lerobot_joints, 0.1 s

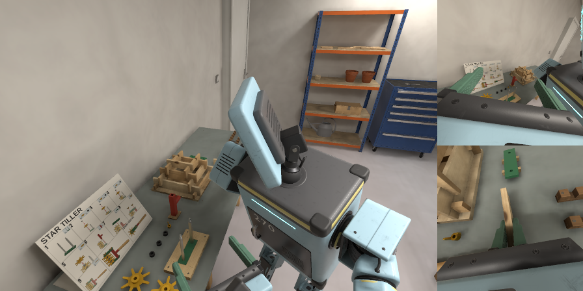R joints -33 14 117 50 -94 76 -78, -314 -722 31, 44 -59 -67, -80 -60 0, 12. L joints 90 28 -27 95 -53 72 -33, 453 69 526, -19 -98 -7, -98 19 -3, 110. Torso joints 460. Base. Camera 623 306 927, -57 -67 -48, -76 65 -1
{"right_j1.pos": -32.8, "right_j2.pos": 14.0, "right_j3.pos": 116.5, "right_j4.pos": 49.9, "right_j5.pos": -93.6, "right_j6.pos": 76.2, "right_j7.pos": -77.7, "right_grip.pos": 11, "left_j1.pos": 90.4, "left_j2.pos": 28.0, "left_j3.pos": -27.1, "left_j4.pos": 95.3, "left_j5.pos": -53.3, "left_j6.pos": 72.4, "left_j7.pos": -32.9, "left_grip.pos": 100, "t1.pos": 460.3, "forward.pos": 0.0, "left.pos": 0.0, "turn_left.pos": 0.0}

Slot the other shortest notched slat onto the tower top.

{"right_j1.pos": -32.9, "right_j2.pos": 13.8, "right_j3.pos": 116.5, "right_j4.pos": 50.3, "right_j5.pos": -93.5, "right_j6.pos": 76.3, "right_j7.pos": -77.4, "right_grip.pos": 0, "left_j1.pos": 90.4, "left_j2.pos": 28.1, "left_j3.pos": -27.1, "left_j4.pos": 95.3, "left_j5.pos": -53.3, "left_j6.pos": 72.4, "left_j7.pos": -32.9, "left_grip.pos": 100, "t1.pos": 460.3, "forward.pos": -0.2, "left.pos": -0.1, "turn_left.pos": 0.0}
